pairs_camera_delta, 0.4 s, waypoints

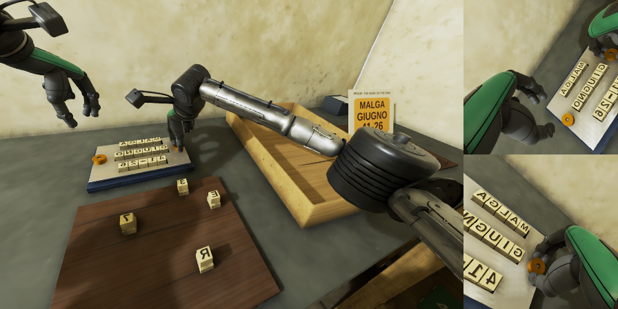R -155 -30 524, -9 81 58, -45 -55 70, 21, tips 16 27 124, 25 63 126, 6 63 125, -10 43 56, -22 42 51. L -321 -83 383, -9 82 57, -2 57 -82, 40, tips 15 -19 124, 24 -74 126, 6 -74 125, -10 -40 66, -22 -39 59. Base. Head -13 14. Camera 330, 8 -81 -57

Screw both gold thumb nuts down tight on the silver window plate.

R: position x=+0 y=+1 z=+0 rotation rx=-0.4 ry=+3.6 rz=+2.2 grip=-15 thumb thumb_x=+10 thumb_y=+34 thumb_z=-15 index index_x=-4 index_y=-17 index_z=-7 middle middle_x=-1 middle_y=-18 middle_z=-8 ring ring_x=+0 ring_y=+0 ring_z=+0 little little_x=+0 little_y=+0 little_z=+0 | L: position x=+0 y=+0 z=+0 grip=-1 thumb thumb_x=+0 thumb_y=+0 thumb_z=+0 index index_x=+0 index_y=+0 index_z=+0 middle middle_x=+0 middle_y=+0 middle_z=+0 ring ring_x=+0 ring_y=+0 ring_z=+0 little little_x=+0 little_y=+0 little_z=+0 | base forward=+0 left=+0 turn_left=+0.0
